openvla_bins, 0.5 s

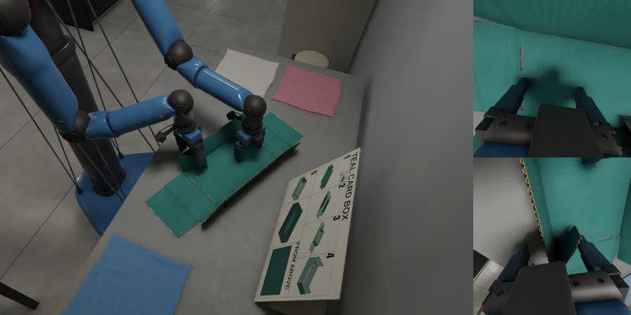R -154 -10 1094, 5 68 73, 70 50 -51, 94. L 43 -23 1169, -6 60 80, -73 52 -44, 94. Base. Camera 934, 6 -60 -80

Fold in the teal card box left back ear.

128 105 97 128 128 128 255 128 128 128 128 128 128 255 128 128 128
